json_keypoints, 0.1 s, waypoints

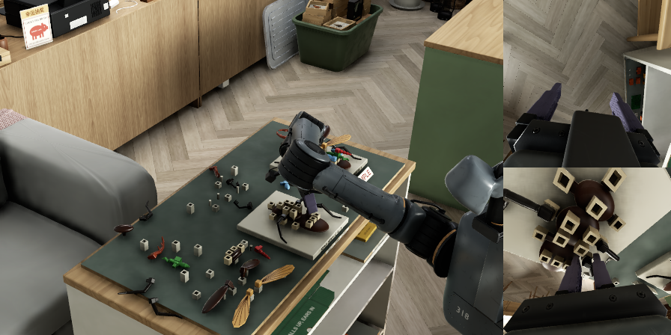R 49 -672 912, -25 11 -96, -35 -93 -2, 24. L 462 -37 707, 0 0 -100, 0 -100 0, 94. Base. Camera 1135 634 2110, -47 -70 -54, -84 55 2
{"right": {"points": [79.0, -684.9, 1027.6, 56.8, -651.1, 912.5, 41.2, -692.1, 911.9]}, "left": {"points": [461.8, -36.9, 827.0, 461.8, -93.9, 707.0, 461.8, 20.1, 707.0]}, "base": [0.0, 0.0, 0.000]}

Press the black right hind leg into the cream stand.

{"right": {"points": [78.8, -684.9, 1037.1, 56.7, -651.1, 922.0, 41.2, -692.1, 921.3]}, "left": {"points": [461.3, -36.6, 826.9, 461.3, -93.6, 706.9, 461.3, 20.4, 706.9]}, "base": [0.8, -0.3, 0.000]}
